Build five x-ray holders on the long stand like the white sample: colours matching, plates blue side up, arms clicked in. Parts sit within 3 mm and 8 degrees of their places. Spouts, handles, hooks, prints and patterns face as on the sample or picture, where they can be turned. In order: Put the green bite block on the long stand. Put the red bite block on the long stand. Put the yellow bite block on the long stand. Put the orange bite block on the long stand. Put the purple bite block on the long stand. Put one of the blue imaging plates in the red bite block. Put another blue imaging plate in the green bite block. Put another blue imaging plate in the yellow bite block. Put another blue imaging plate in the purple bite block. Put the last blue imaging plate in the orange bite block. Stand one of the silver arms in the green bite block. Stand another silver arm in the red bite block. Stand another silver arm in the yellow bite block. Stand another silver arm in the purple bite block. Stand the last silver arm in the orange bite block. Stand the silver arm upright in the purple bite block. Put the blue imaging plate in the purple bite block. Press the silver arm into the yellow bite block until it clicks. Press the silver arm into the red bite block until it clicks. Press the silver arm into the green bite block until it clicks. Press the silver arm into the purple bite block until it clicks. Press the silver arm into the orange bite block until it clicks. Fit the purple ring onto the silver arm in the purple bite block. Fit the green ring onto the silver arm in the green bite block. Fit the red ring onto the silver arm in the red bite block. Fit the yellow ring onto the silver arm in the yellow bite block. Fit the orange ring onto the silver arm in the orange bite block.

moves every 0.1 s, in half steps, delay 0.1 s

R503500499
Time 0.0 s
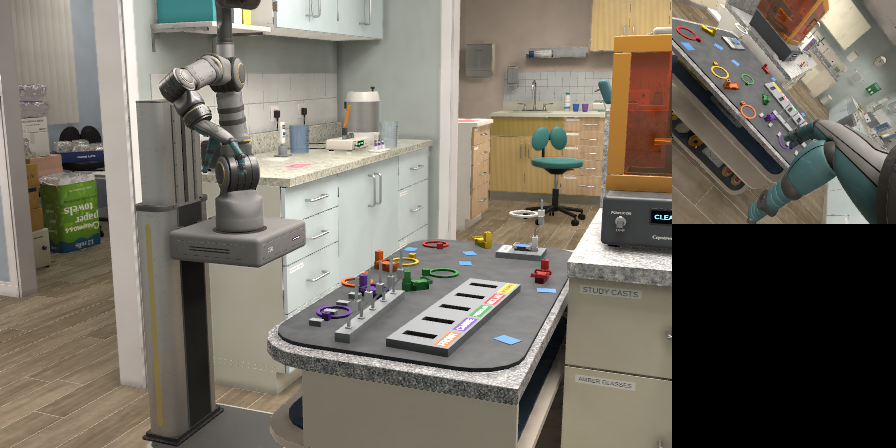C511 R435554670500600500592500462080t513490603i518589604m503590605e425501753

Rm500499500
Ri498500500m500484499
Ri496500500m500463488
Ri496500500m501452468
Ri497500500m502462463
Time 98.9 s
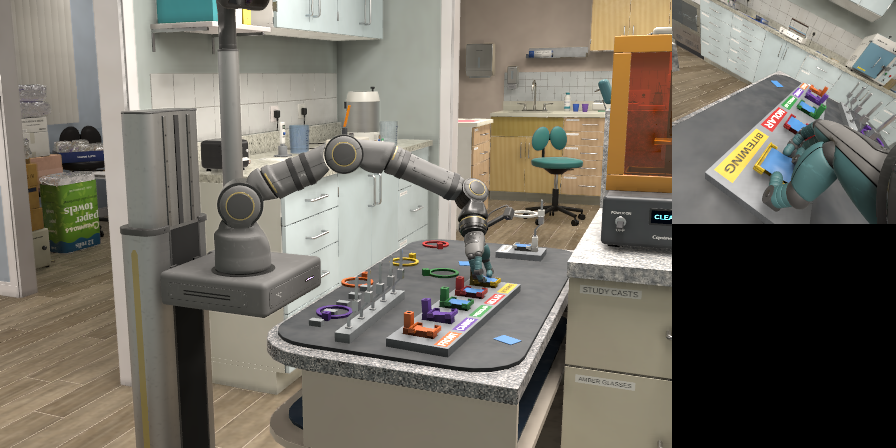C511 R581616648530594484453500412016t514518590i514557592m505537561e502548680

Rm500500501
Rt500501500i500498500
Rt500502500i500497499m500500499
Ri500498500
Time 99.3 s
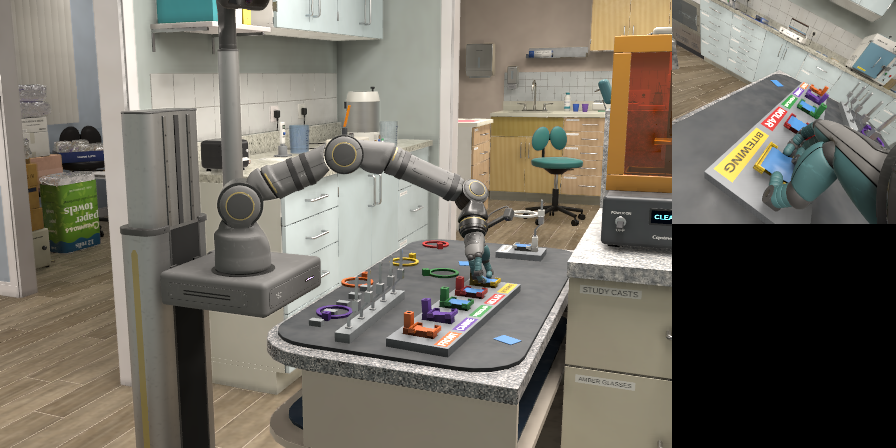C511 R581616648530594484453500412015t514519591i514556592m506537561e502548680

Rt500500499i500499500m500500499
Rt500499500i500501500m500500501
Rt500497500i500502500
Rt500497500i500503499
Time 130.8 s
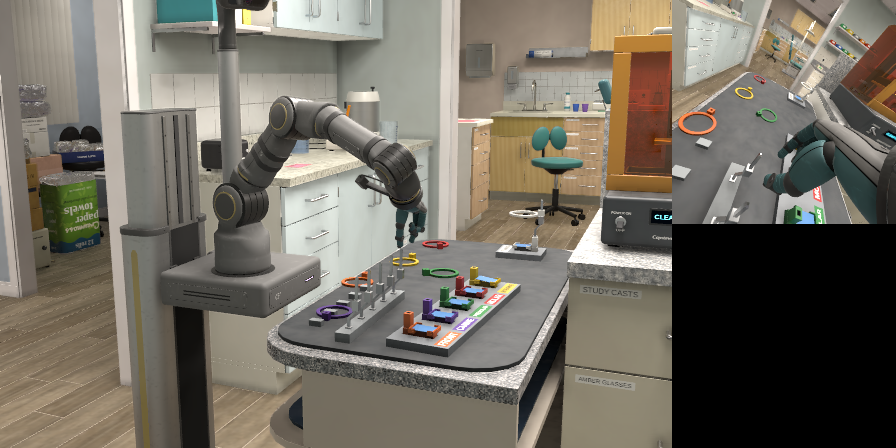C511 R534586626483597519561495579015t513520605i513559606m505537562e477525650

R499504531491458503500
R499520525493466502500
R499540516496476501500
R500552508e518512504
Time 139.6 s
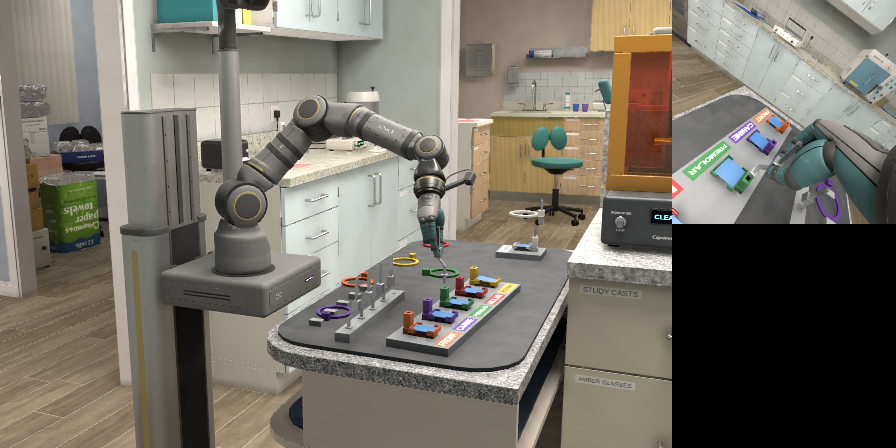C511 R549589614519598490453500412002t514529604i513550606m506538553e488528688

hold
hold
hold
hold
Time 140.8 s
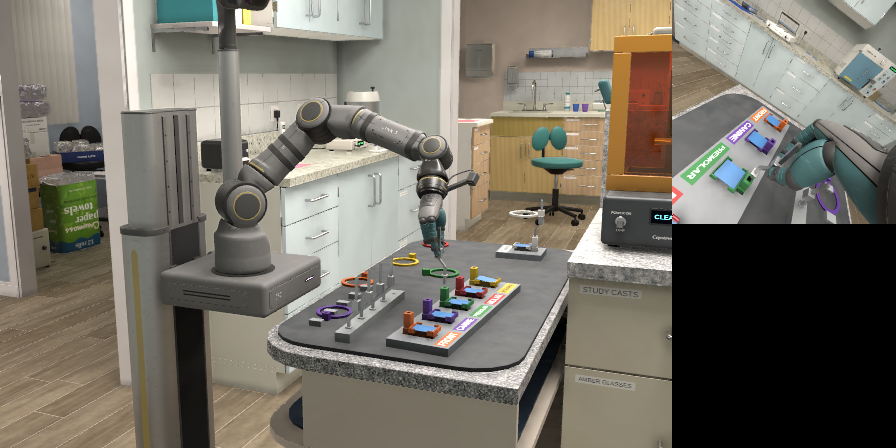C511 R550590615519598489450500413002t513529604i513550606m506538553e489529688

R498518499500502500500
R498518499
R500512500
hold
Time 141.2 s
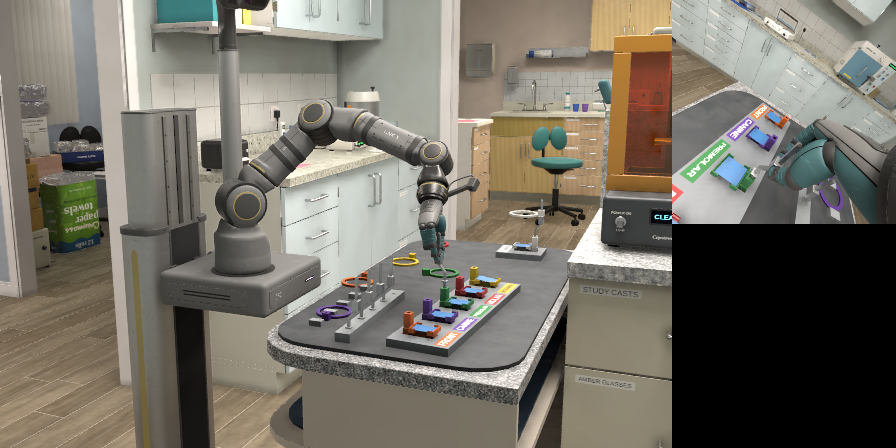C511 R550593615519598489449500414002t513529604i513550606m506538553e489530688

hold
hold
R501506498
R501512498
R499512497
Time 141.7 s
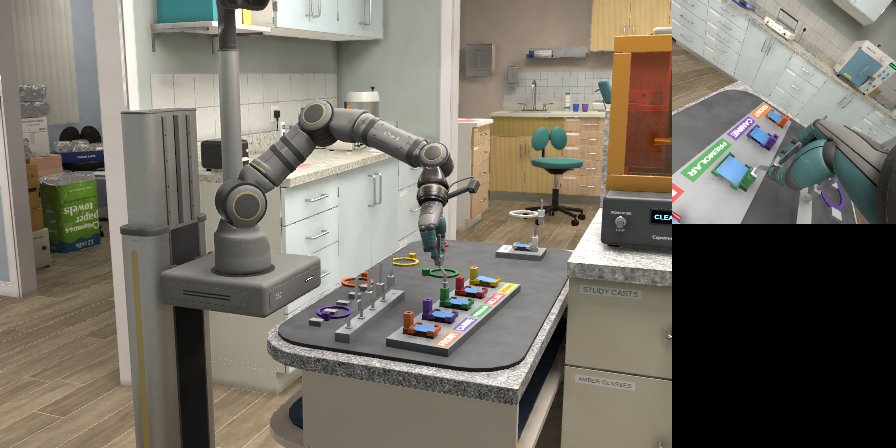C511 R550594615519598489449500414002t513529604i513550606m506538553e490530688

hold
R498502499
hold
hold
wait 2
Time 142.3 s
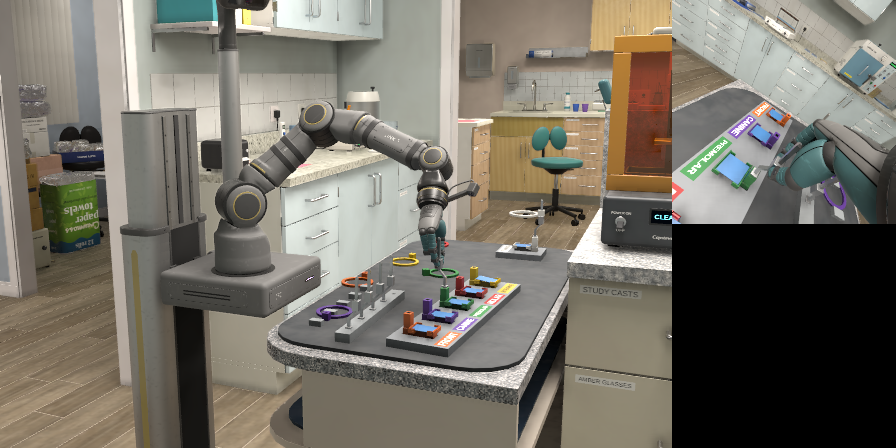C511 R550595615519598489449500414002t513529604i513550606m506538553e490531688

R500500500
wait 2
Rt501506498i501494498
Rt500501500i500499500
Rt500499500i500501500
Rt500498500i500502500
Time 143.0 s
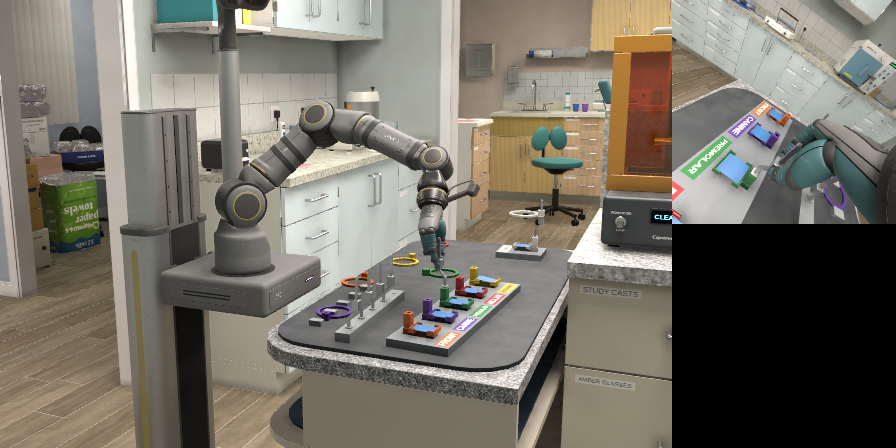C511 R550595615519598489449500414003t512528605i513551606m506538553e490531688

Rt500498500i500502500
Rt500497500i499503500
Rt500493500i499507500m500499503
hold
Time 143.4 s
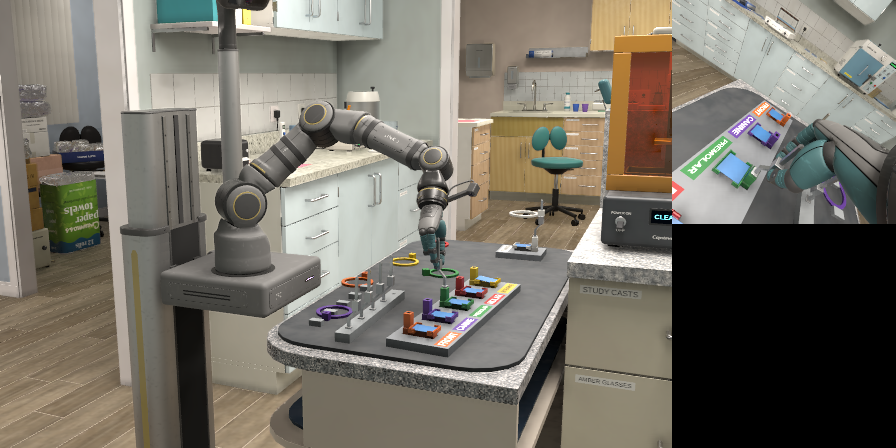C511 R550595615519598489449500414009t512524605i513554606m506538553e490531688

Rm500499506
Rm500500504
Rm500500503
Rm500500502
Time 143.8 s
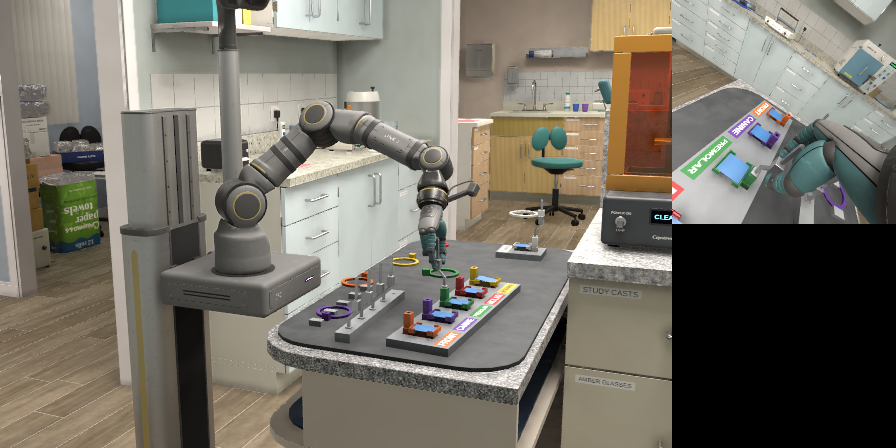C511 R550595615519598489449500414015t512520605i512559606m506537559e490531688

R498488499
R493468502m500500502
R493440502
R493414502m500500502
R483410488
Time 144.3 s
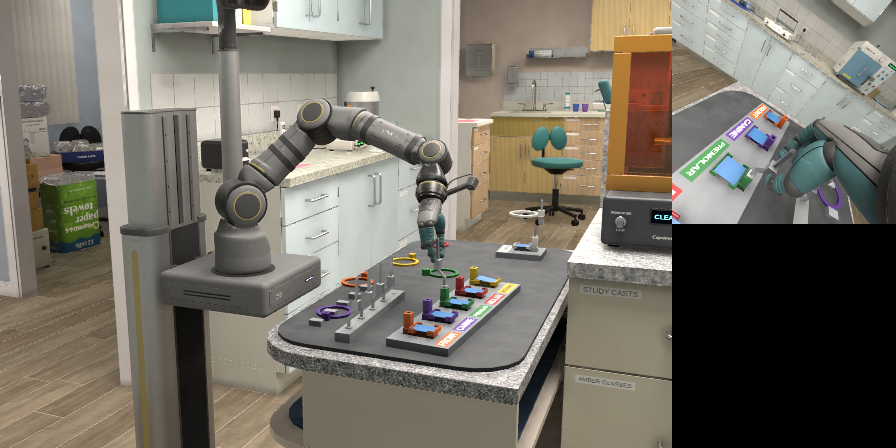C511 R549588615519598489449500414015t512520605i512559606m506536560e487527688

R461426465502498501500m500500502
R437454440501496503500
R417480424501492503500
R408498414501492503500
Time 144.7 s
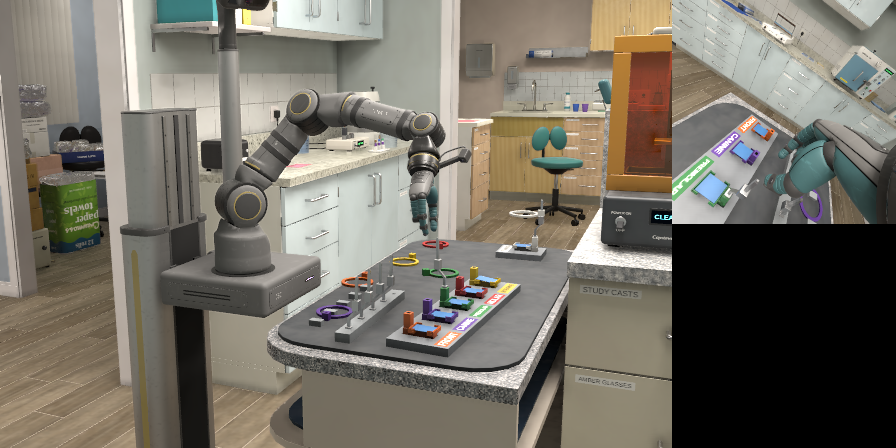C511 R541576609519598490451500413015t512520605i512559606m506536562e480521684

R402508411501492503500
R402518411501492503500
R404526413499492504500
R405534416499492502500
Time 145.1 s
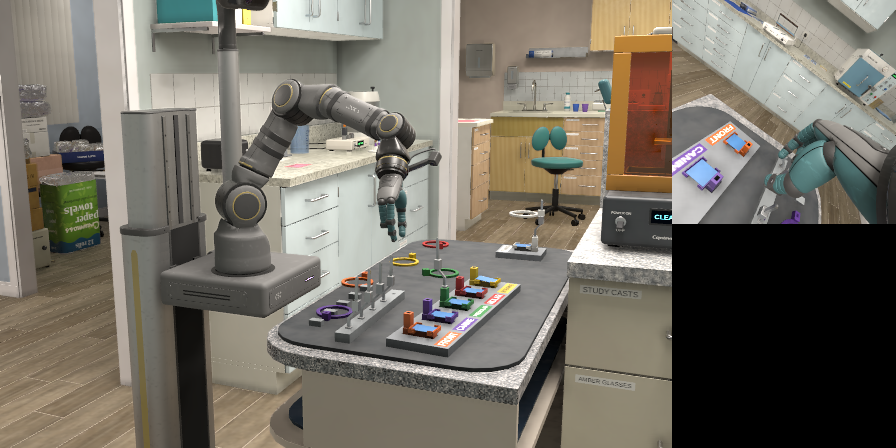C511 R526577595518598492455501411015t512520605i512559606m506536562e475517680

R409538417499494502500
R424548430501494503500
R450560453
R476568478
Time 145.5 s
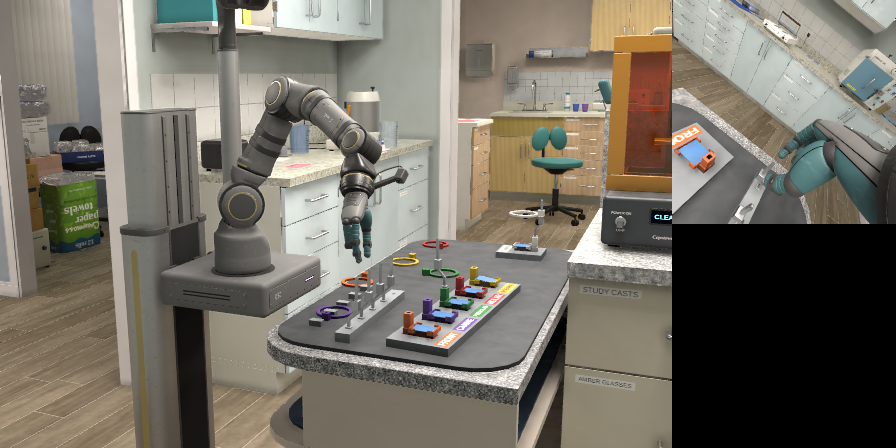C511 R508586579517598493459500409015t512520605i512559606m506536562e473516672

R492564491
R497546497
R500524500
R500508500
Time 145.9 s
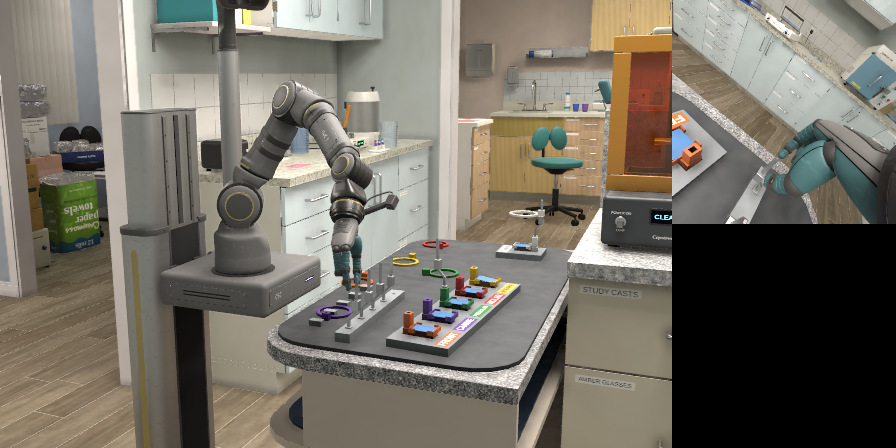C511 R506596577516598493460500409015t512520605i512559606m506536562e477519671

hold
hold
hold
R503518497
R506536495
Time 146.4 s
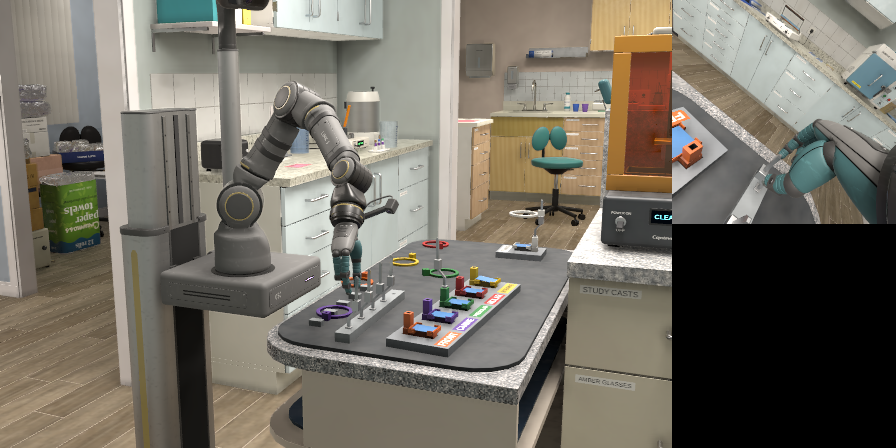C511 R506597577516598493460500409015t512520605i512559606m506536562e478519671

R508544494
R508536496
R505520497
hold
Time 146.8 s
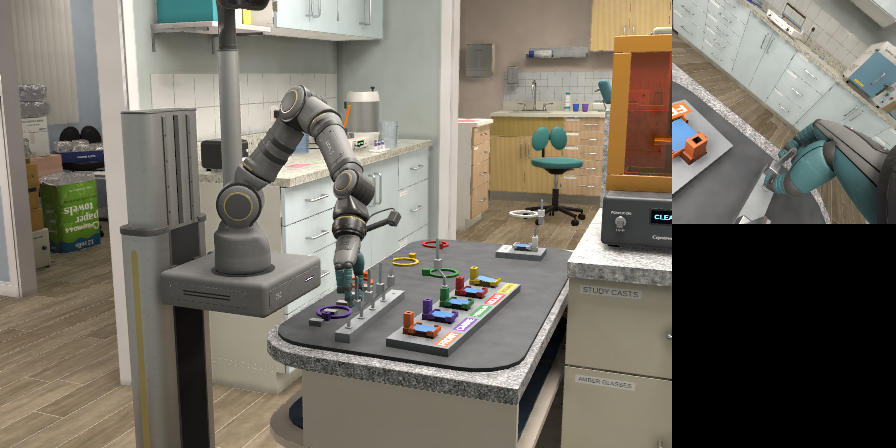C511 R507604576516598493460500409015t512520605i512559606m506536562e482522669

R500502500
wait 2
Rt500503500i500495500
Rt501506500i501493500
Ri501493500
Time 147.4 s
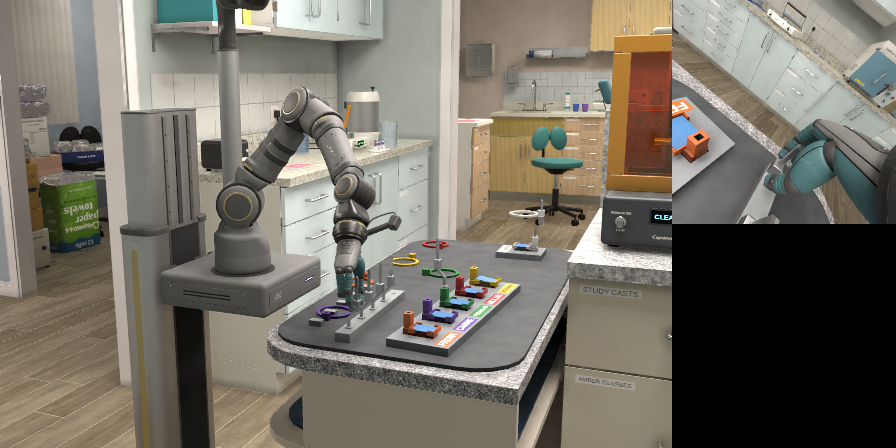C511 R507604577516598493460500409013t512521605i512557606m506536562e482522669

Rt500505500i501493500
Rt500505500i501494500
Rt500504500
Rt500501500i500497499
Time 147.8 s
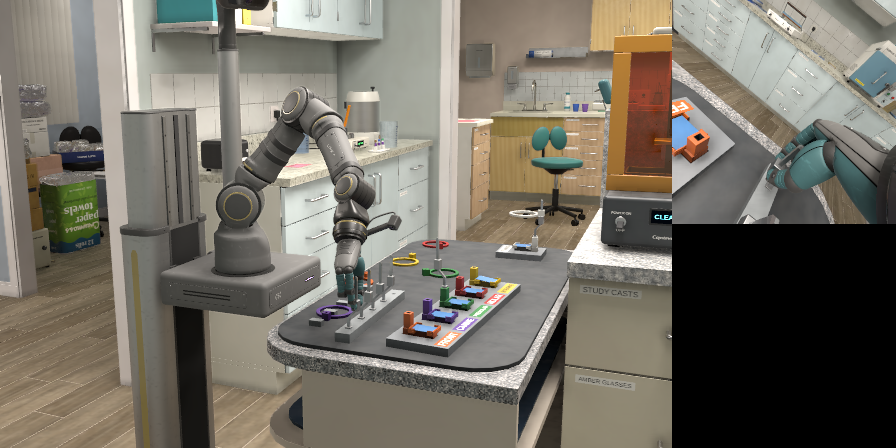C511 R507604577516598493460500409004t513526605i513550606m506536563e482522669

Rt500504499i500493498m500500499
Rt500508497i501490496m500500497
Rt501512496i502488496
R500496500m500500497
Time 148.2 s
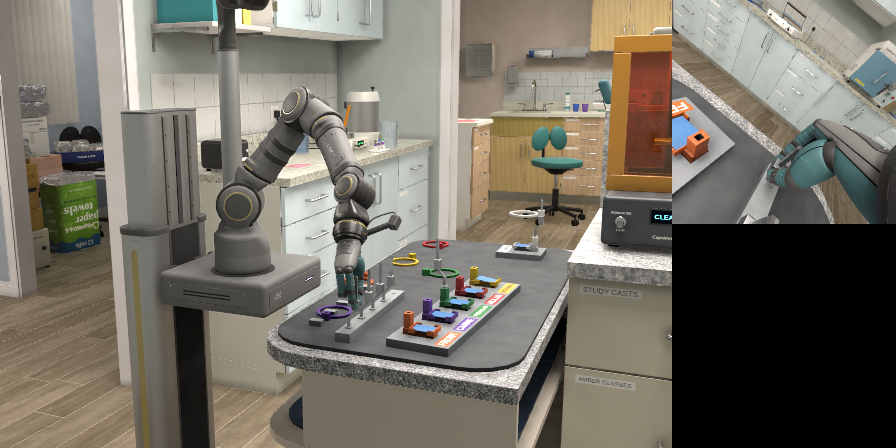C511 R507604577516598493460500409003t512527605i513548605m506537561e482522669

R501480498t502512496i502489496m500500497
R500460500
R503448503500494500500i502488496m500500497
R506444506500488500500
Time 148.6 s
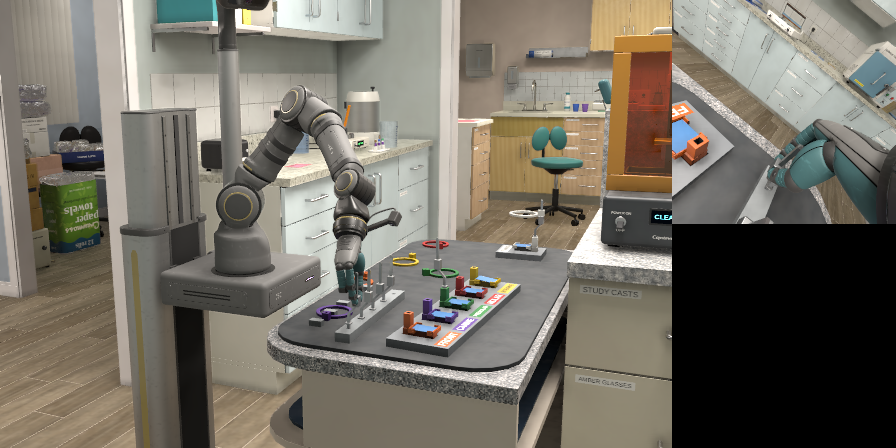C511 R508600577517598493460500408002t513527604i514548606m506537558e479520670

R514436515500474500500
R521428521500464500500t501511497m500500498
R525422527500456500500
R527422527500454500500
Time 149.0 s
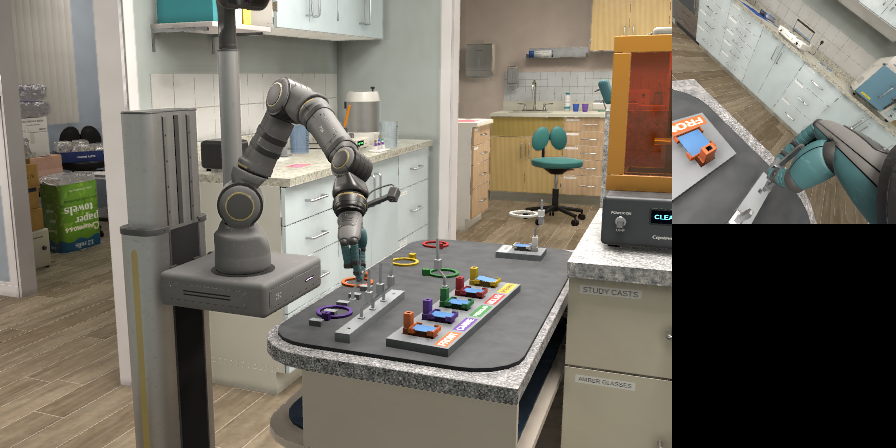C511 R510588580517598496476500403002t513527604i513548606m506537555e467514671

R529424528500454500500m500501498
R529430528500454500500
R529446528500454500500
R527462527500452500500
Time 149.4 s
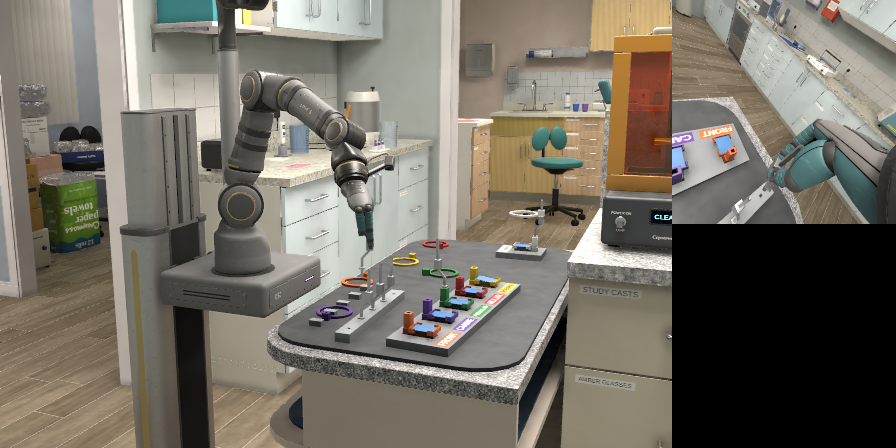C511 R516575585518598500505500400003t513527604i513548606m506538553e455510670

R528478530501452498500
R528486530501454498500
R529490528501454498500
R529492528502454501500
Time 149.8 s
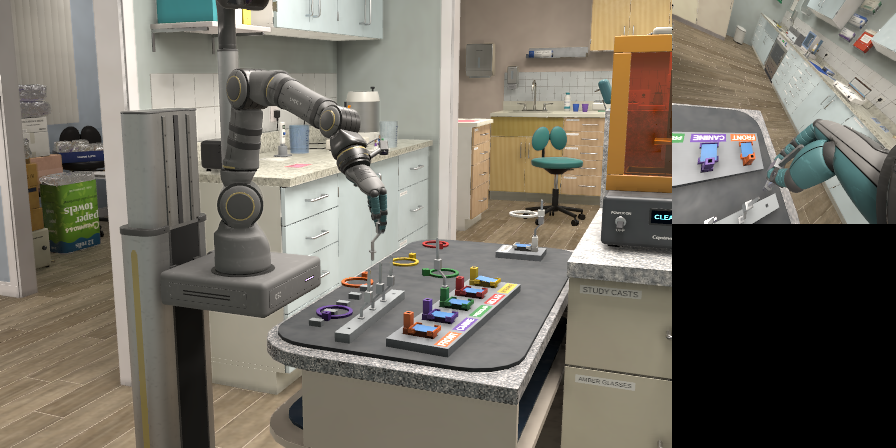C511 R521570591518598506534499406003t513527604i513548606m506538553e450509670

R529490528500452500500
R529490528500452500500
R529490528500452500500
R529490528500452500500
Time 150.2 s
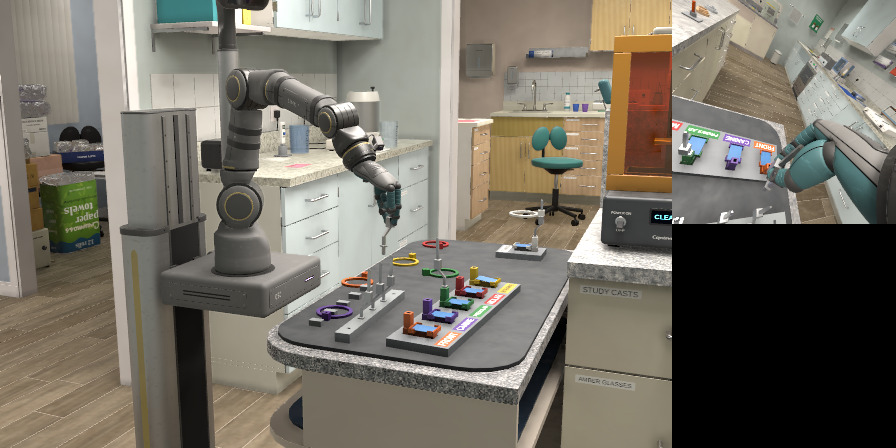C511 R526569596515598511560499420003t513527604i513548606m506538553e452510669

R531490529500452500500
R531490529501454498500
R531492529503454499500
R529492528502452501500
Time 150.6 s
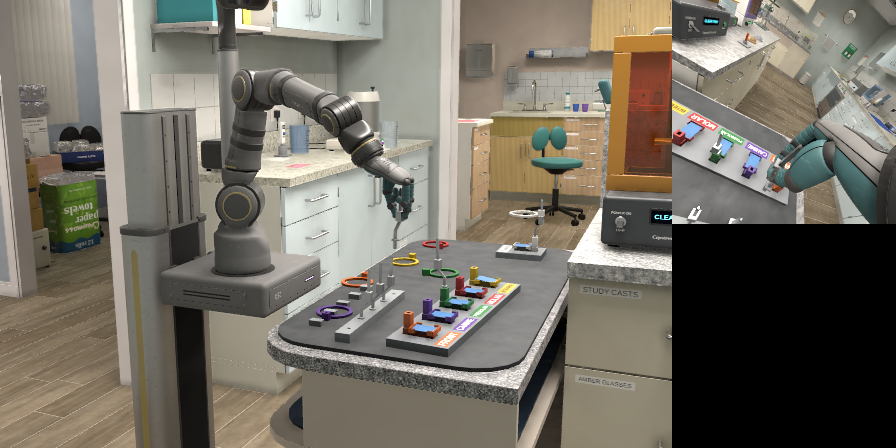C511 R531567602512598515580499441003t513527604i513548606m506538553e456510669

R529490528500452500500
R528490530500452500500
R528490530501454498500
R528490530502454501500
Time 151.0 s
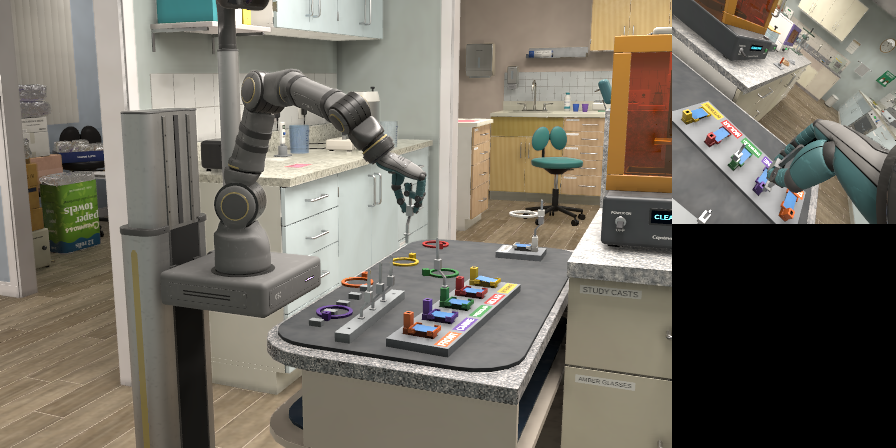C511 R536565607506598518594500467003t513527604i513548606m506538553e462512667

R529490528502454501500
R531492529502452501500
R531492529501452498500
R530492531501454498500
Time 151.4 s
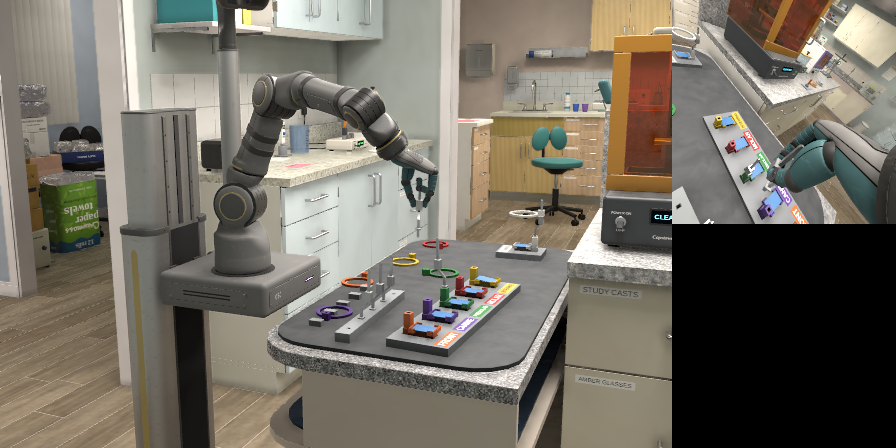C511 R541564613501598519600500496003t513527604i513548606m506538553e468515663

R528490530502454501500
R528494530502454501500
R530502531502454501500
R528512530500454500500
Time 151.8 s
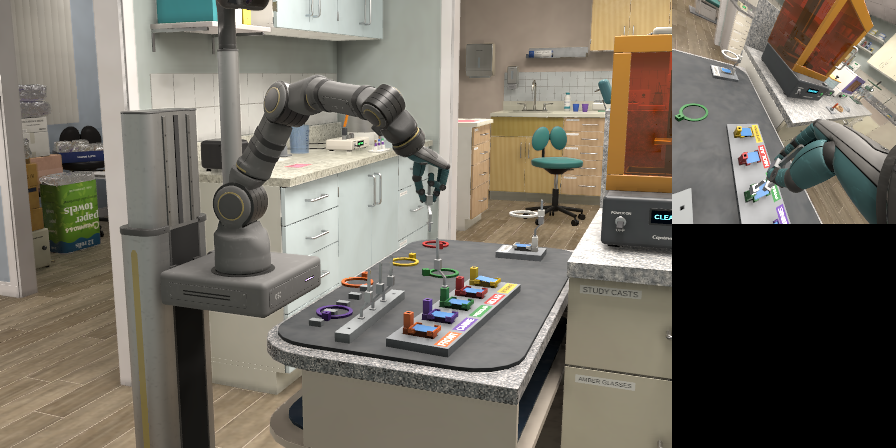C511 R547562618495598519597500525003t513527604i513548606m506538553e475520659

R529528528500454500500e546538481
R529544528502452501500
R530558531502452501500
R530564531502454501500
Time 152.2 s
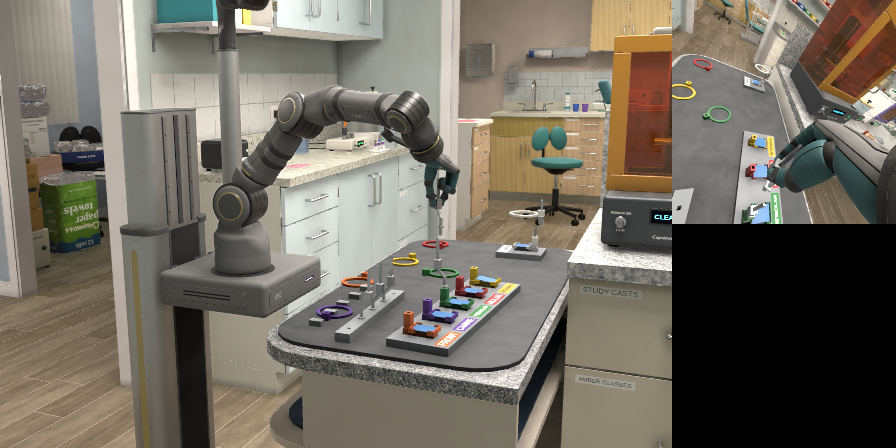C511 R552568624489598517585500553003t513527604i513548606m506538553e483527655

R528566532500454500500
R528564530500454500500
R526562529501456498500
R527560527503458499500
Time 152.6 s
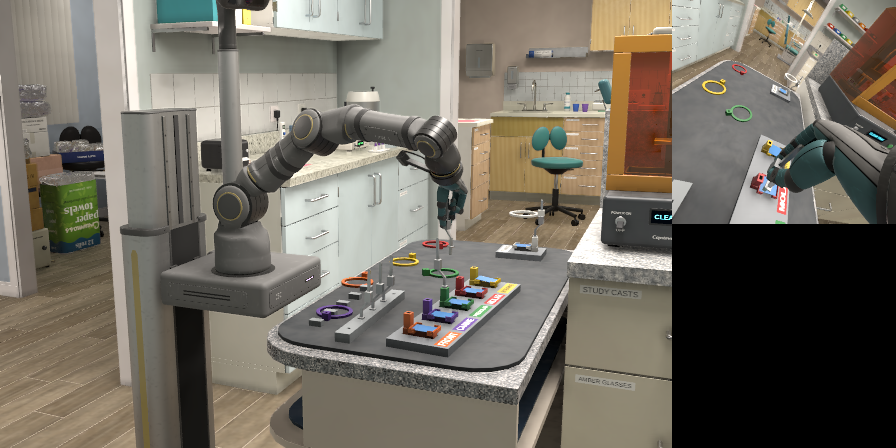C511 R557580630484598513566500575003t513527604i513548606m506538553e491537652

R522548524502466501500
R516536516500474500500
R508518509500486500500
hold
